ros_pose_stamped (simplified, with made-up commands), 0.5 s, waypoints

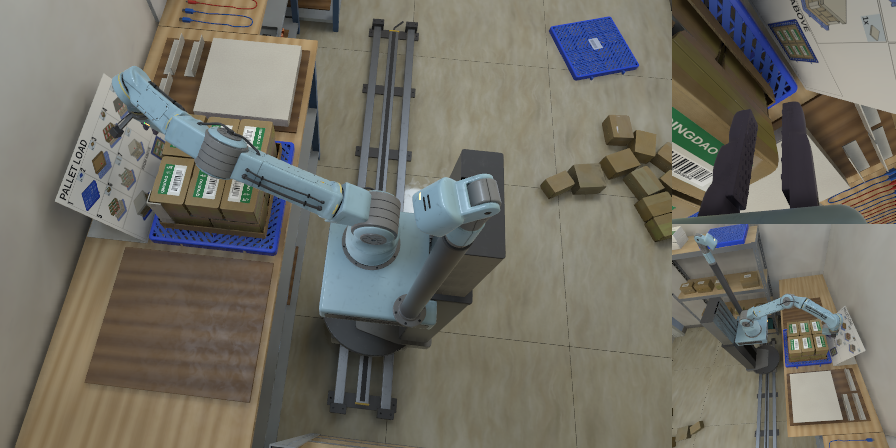R 731 -229 232, 18 -4 -98, 93 -31 19, 19. Base. Camera 109 496 1391, 4 -39 -92, -99 -12 0
pose: {position: {x: 0.7313, y: -0.2285, z: 0.2323}, orientation: {x: 0.807, y: 0.582, z: 0.063, w: 0.070}}
gripper: {position: 0.0190}
base: {forward: 0.0000, left: 0.0000, turn_left: 0.000}

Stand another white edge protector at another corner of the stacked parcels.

pose: {position: {x: 0.7473, y: -0.2868, z: 0.1848}, orientation: {x: 0.703, y: 0.703, z: 0.078, w: 0.077}}
base: {forward: 0.0000, left: -0.0001, turn_left: 0.000}
